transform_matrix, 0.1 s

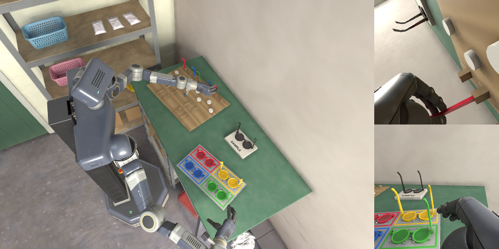R 412 -557 117, 8 75 -66, 96 12 24, 96, tips 15 -12 123, 21 106 124, 4 106 125, -13 107 122, -28 104 102. L 737 188 101, 96 16 -22, -16 99 0, 2, tips 15 -37 124, 24 -54 126, 6 -54 125, -10 -40 63, -21 -40 57. Base. Camera 176 -744 1274, 20 52 -83, 93 -36 0
right matrix: -0.260 0.963 0.076 0.412 0.652 0.117 0.749 -0.557 0.712 0.244 -0.658 0.117; gripper: 0.096; thumb: 0.015 -0.012 0.123; index: 0.021 0.106 0.124; middle: 0.004 0.106 0.125; ring: -0.013 0.107 0.122; little: -0.028 0.104 0.102
left matrix: -0.221 -0.164 0.961 0.737 -0.040 0.986 0.159 0.188 -0.975 -0.003 -0.224 0.101; gripper: 0.002; thumb: 0.015 -0.037 0.124; index: 0.024 -0.054 0.126; middle: 0.006 -0.054 0.125; ring: -0.010 -0.040 0.063; little: -0.021 -0.040 0.057
base: 0.000 0.000 0.000

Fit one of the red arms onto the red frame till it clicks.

right matrix: -0.260 0.963 0.076 0.411 0.652 0.117 0.749 -0.557 0.712 0.245 -0.658 0.117
left matrix: -0.221 -0.165 0.961 0.733 -0.040 0.986 0.160 0.188 -0.974 -0.003 -0.224 0.129; gripper: 0.000; thumb: 0.016 -0.042 0.124; index: 0.023 -0.051 0.125; little: -0.021 -0.040 0.058
